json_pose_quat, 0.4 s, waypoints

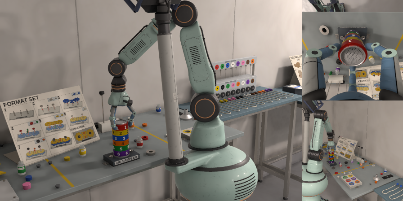R 233 254 1018, 0 1 -100, 51 86 0, 67, tips 0 -42 146, 36 21 146, -35 21 146. Base. Camera -1051 988 1539, 79 -55 -27, -58 -81 -2
{"arm": {"position": [0.233, 0.254, 1.018], "rotation": [0.002, -0.263, -0.965, -0.003], "gripper": 0.067, "thumb": [0.000, -0.042, 0.146], "index": [0.036, 0.021, 0.146], "middle": [-0.035, 0.021, 0.146]}, "base": [0.000, 0.000, 0.000]}

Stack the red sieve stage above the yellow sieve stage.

{"arm": {"position": [0.233, 0.253, 1.024], "rotation": [0.002, -0.263, -0.965, -0.002], "gripper": 0.076, "thumb": [0.000, -0.047, 0.146], "index": [0.041, 0.024, 0.147], "middle": [-0.041, 0.024, 0.146]}}
